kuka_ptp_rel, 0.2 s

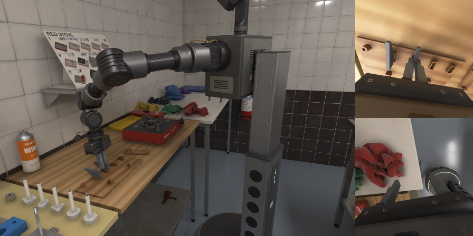R joints 99 59 -119 131 -71 -20 50, 403 -381 133, 16 -7 -98, -93 -34 -13, 76. L joints 89 73 -125 84 -61 7 -59, 362 614 40, -13 -4 -99, 34 -94 0, 7. Torso joints 870. Camera -444 1059 513, 62 -73 -30, -77 -64 -2

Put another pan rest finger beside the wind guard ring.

R: PTP_REL {A1 -0.01, A2 0.13, A3 -0.01, A4 0.04, A5 0.04, A6 -0.05, A7 -0.10}
L: PTP_REL {A1 2.45, A2 1.08, A3 0.93, A4 2.35, A5 -3.13, A6 -0.77, A7 1.29}
L: GRIP(0.2)
